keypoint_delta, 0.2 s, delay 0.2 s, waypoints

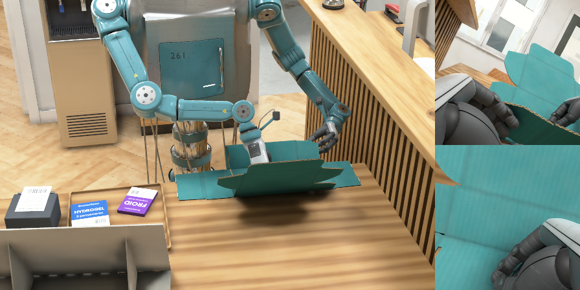R 151 1097 1602, 44 89 13, -8 19 -98, 0, tips 15 45 123, 22 50 125, 4 43 120. L 272 1079 1757, -83 24 -51, -46 24 86, 21, tips 15 -29 125, 21 -64 125, 4 -65 125. Base. Camera 1913, -1 52 85, 100 1 0

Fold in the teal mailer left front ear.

R498511502499500500498500500t505527485i497480489m500497499 L501494484494503509504498491t500506500i500492500m500494500 B500500500
